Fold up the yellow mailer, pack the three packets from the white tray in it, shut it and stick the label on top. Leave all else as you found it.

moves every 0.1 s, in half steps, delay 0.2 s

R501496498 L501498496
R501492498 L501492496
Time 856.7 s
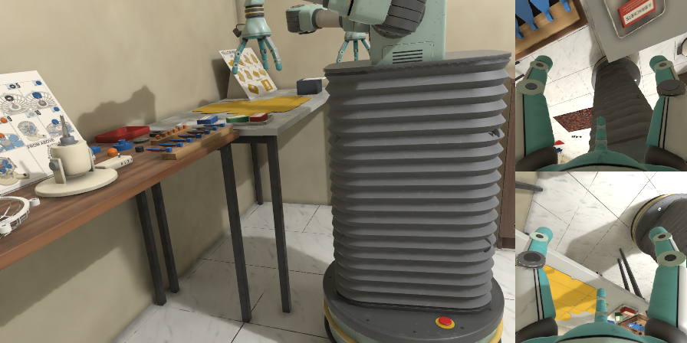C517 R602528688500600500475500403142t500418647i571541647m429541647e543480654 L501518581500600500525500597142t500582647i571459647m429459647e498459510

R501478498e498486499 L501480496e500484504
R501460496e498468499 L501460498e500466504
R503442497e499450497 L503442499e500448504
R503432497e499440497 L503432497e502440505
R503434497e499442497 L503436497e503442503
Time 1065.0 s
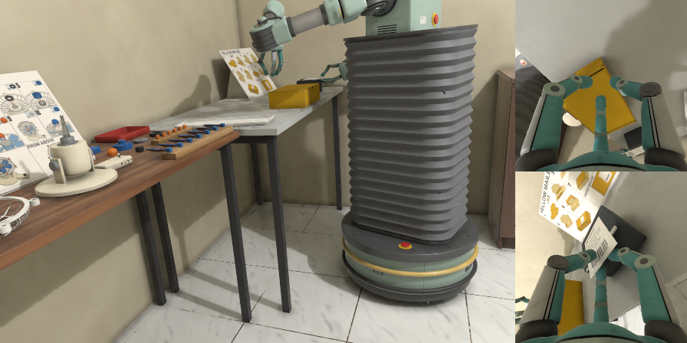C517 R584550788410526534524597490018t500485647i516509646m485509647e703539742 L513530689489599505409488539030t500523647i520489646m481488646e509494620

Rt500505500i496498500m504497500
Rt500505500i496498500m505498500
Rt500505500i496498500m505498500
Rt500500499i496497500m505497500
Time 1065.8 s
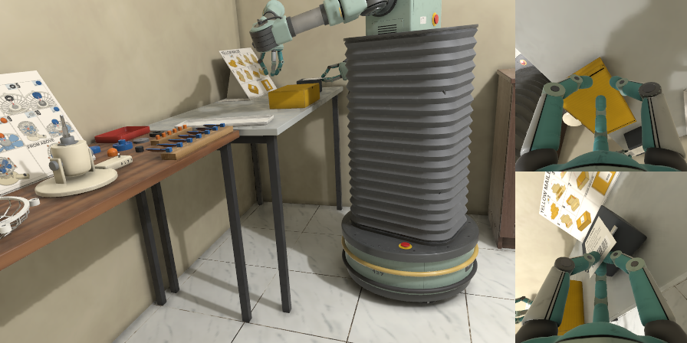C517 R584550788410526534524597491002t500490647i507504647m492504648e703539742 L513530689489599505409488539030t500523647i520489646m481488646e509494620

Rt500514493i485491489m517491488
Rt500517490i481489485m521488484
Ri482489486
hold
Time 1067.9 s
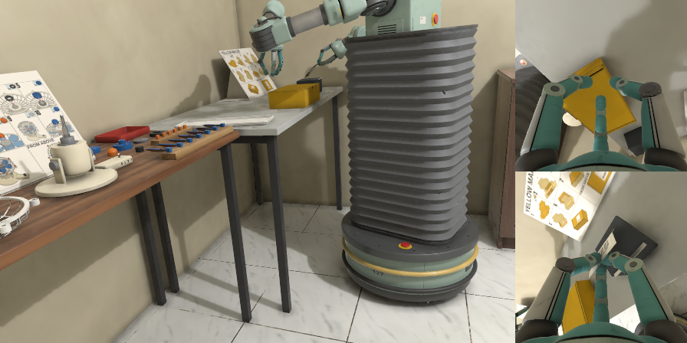C517 R580527789418547532544588483000t500492646i505503645m494503646e696521761 L513530689489599505409488539030t500523647i520489646m481488646e509494620

hold
hold
hold
hold
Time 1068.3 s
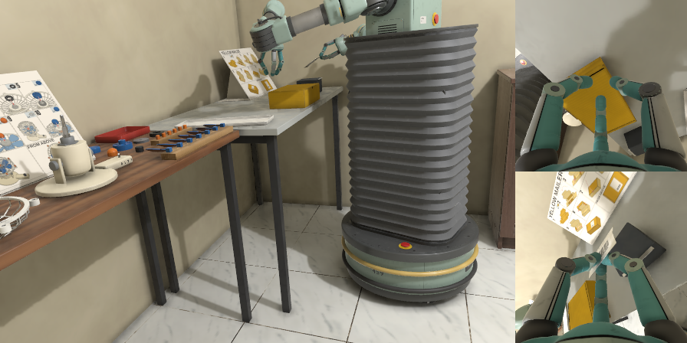C517 R583523788413538533536593487000t500492646i505503645m494503646e700522759 L513530689489599505409488539030t500523647i520489646m481488646e509494620

R501496496e500492506
Re506472517
Re512454526
Re512442530
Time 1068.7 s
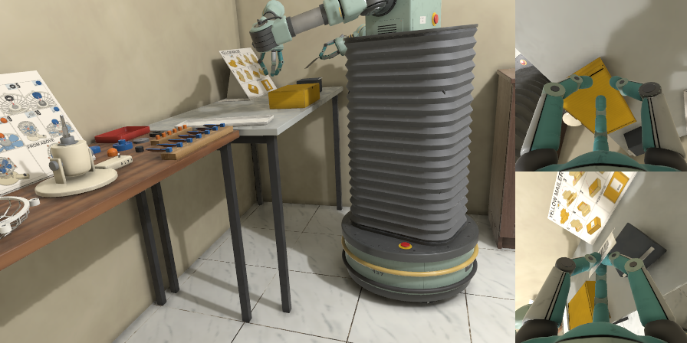C517 R582523788413538533536593487000t500492646i505503645m494503646e700520760 L513530689489599505409488539030t500523647i520489646m481488646e509494620

Re510440530
Re509440527
Re505444526
R498498493e500452522
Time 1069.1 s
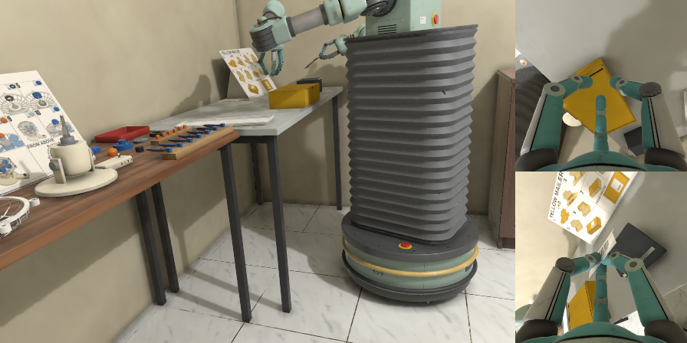C517 R582522788413538533535593487000t500492646i505503645m494503646e703511765 L513530689489599505409488539030t500523647i520489646m481488646e509494620

R480498456499502502500e475490514 L501498498
R456498413501502503500e444540502 L498498499
R438498376500502504500
R429498360502502505500
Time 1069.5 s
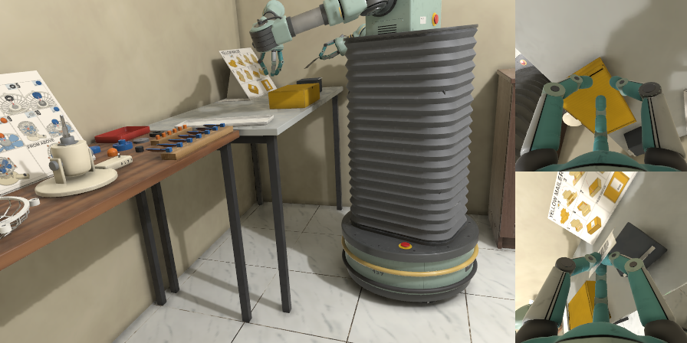C517 R581523785413537533535593487000t500492646i505503645m494503646e701507767 L513530689489599505409488539030t500523647i520489646m481488646e509494620

R429498355
R430498353503504503500
R431500356503504503500
R433506355500504504500e356606417
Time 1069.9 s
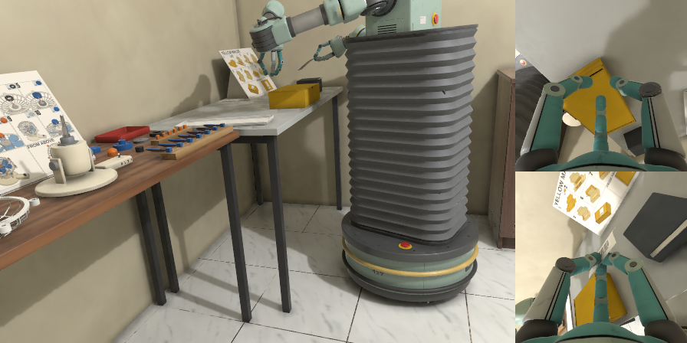C517 R570523763413535534533594487000t500492646i505503645m494503646e682523763 L513530689489599505409488539030t500523647i520489646m481488646e509494620

R435512355500502504500
R436516354500502504500
R435516355503502503500
R437518356503504503500
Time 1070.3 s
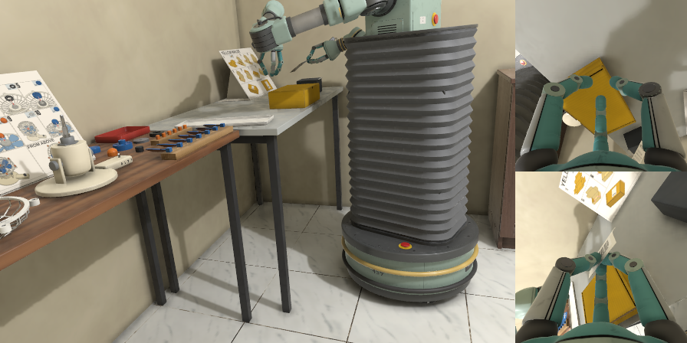C517 R558525740413533536531594487000t500492646i505503645m494503646e660540749 L512530689489599505409488539030t500523647i520489646m481488646e509494620

R453522371
R470528388500502500500
R488532408497500497500
R498536422498500495500 L505498504
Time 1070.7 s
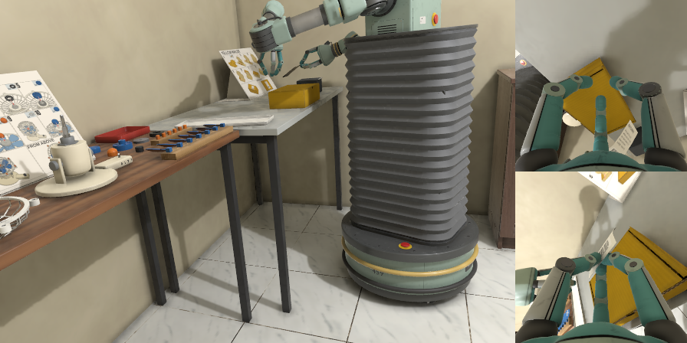C517 R549528718413531538529595488000t500492646i505503645m494503646e645550729 L512530689489599505409488539030t500523647i520489646m481488646e509494620

R502538445498500495500 L515500527
R503540469498500495500 L528502556
R504538489 L538502579
R505540498497498497500 L543504589e520494589
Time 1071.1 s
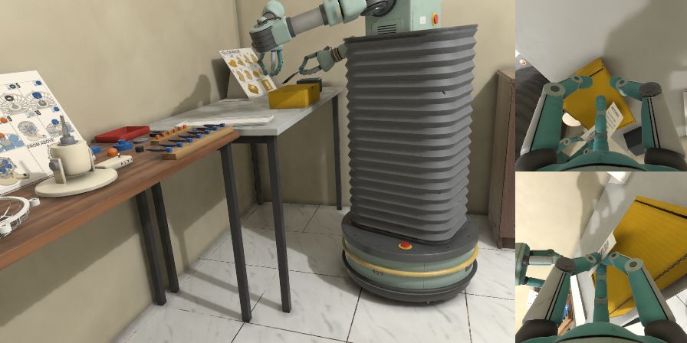C517 R548534705414534538531594487000t500492646i505503645m494503646e643553720 L513530690489599505409488539030t500523647i520489646m481488646e509494624

R506538500497498497500 L543510589e524496588
R504538500 L541516584e528504583
R503526499499500497500 L541534573e534528573
R503514499 L539548560e539546562
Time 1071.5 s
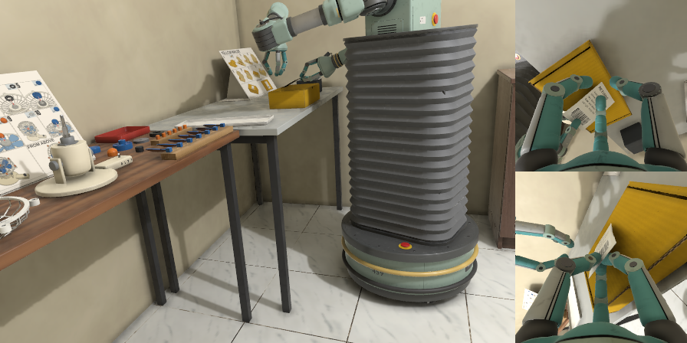C517 R548541705414536537533593486000t500492646i505503645m494503646e646554722 L519532705489599504409488539030t500523647i520489646m481488646e513493638

L530544539
L518526520
hold
hold
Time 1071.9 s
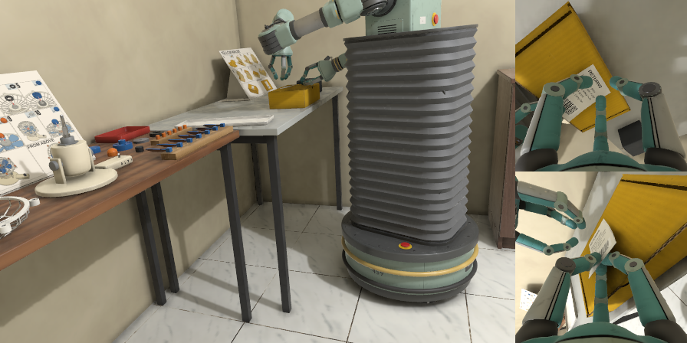C517 R548544705415537537534593485000t500492646i505503645m494503646e647554722 L525539714489599504409488539030t500523647i520489646m481488646e518499646

hold
hold
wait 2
R502498501
hold
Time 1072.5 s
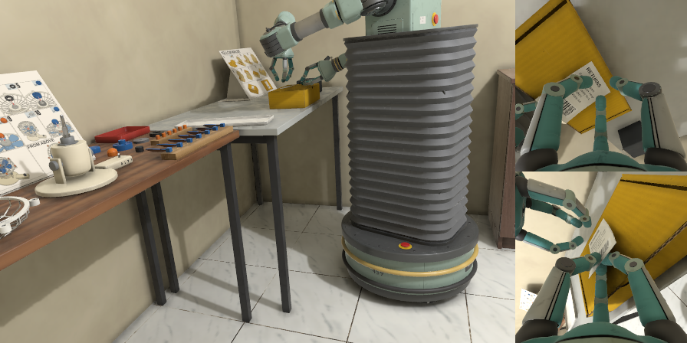C517 R548544705415537537534593485000t500492646i505503645m494503646e647554722 L525539715489599505409488539030t500523647i520489646m481488646e518499646

hold
L504514500
L505532498
L507540498
L505536498
L503526499
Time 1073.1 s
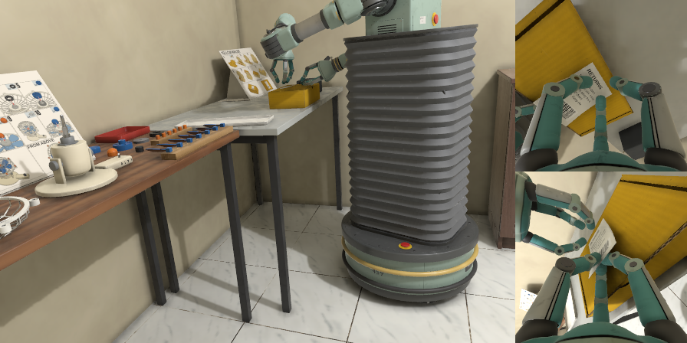C517 R548544705415537537534593485000t500492646i505503645m494503646e647554722 L526544715489599505409488539030t500523647i520489646m481488646e519503645

Rt500512494i486492491m515491490 L503522499500502500500
Rt500504498i495497497m505497497 L501516498
Rt500499500i501500500m499500500 Lm499500501
Rt500498500i502501500m498501500 L501512498
